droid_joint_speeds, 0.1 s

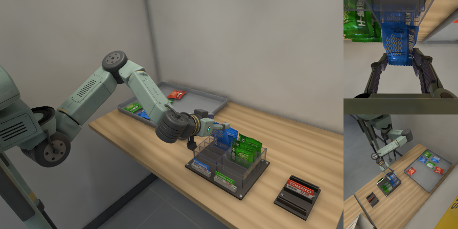R joints -10 113 94 122 130 99 67, 697 -319 978, 89 1 -46, -1 100 0, 57. Torso joints 617. Base. Camera 157 -702 1438, 56 64 -53, 70 -71 -12

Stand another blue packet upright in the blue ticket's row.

[-0.03, -0.08, -0.21, -0.18, -0.38, -0.03, 0.08, 0.52, 0.000, 0.000, 0.000, 0.00]
